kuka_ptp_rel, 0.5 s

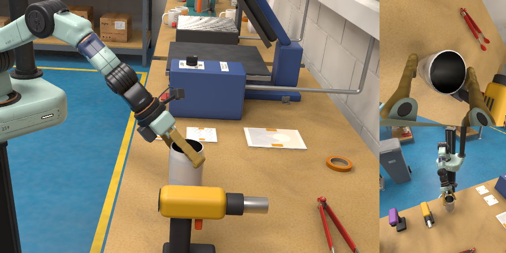R joints -20 50 77 46 21 88, 507 227 999, 47 44 -77, 87 -36 33, 100. Torso joints 793. Camera 1085 -384 1479, -62 65 -44, 71 70 6

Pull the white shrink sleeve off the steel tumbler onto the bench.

PTP_REL {A1 -0.29, A2 0.21, A3 -0.25, A4 -0.92, A5 -0.35, A6 1.45}
GRIP(82.0)
